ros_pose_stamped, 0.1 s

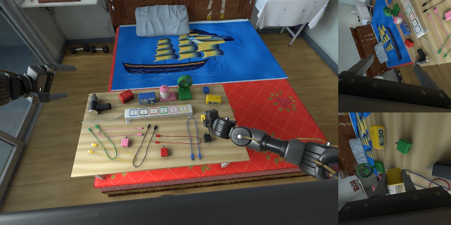R 560 -247 864, 70 6 -71, -70 -15 -70, 37. L 573 328 1172, 66 -43 -62, -35 55 -76, 110. Base. Head -5 57. Camera 120 -6 1613, 55 -5 -84, -9 -100 0
right_pose: {position: {x: 0.5595, y: -0.2469, z: 0.8638}, orientation: {x: -0.709, y: 0.594, z: -0.268, w: 0.270}}
right_gripper: {position: 0.0373}
left_pose: {position: {x: 0.5731, y: 0.3277, z: 1.1724}, orientation: {x: -0.314, y: 0.843, z: -0.354, w: 0.257}}
left_gripper: {position: 0.1100}
base: {forward: 0.0000, left: 0.0000, turn_left: 0.000}
head: {pan: -0.092, tilt: 0.991}

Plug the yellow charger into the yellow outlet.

right_pose: {position: {x: 0.5724, y: -0.2267, z: 0.8705}, orientation: {x: -0.597, y: 0.703, z: -0.227, w: 0.313}}
right_gripper: {position: 0.0266}
left_pose: {position: {x: 0.5728, y: 0.3276, z: 1.1725}, orientation: {x: -0.314, y: 0.843, z: -0.354, w: 0.257}}
base: {forward: 0.0001, left: 0.0000, turn_left: 0.000}
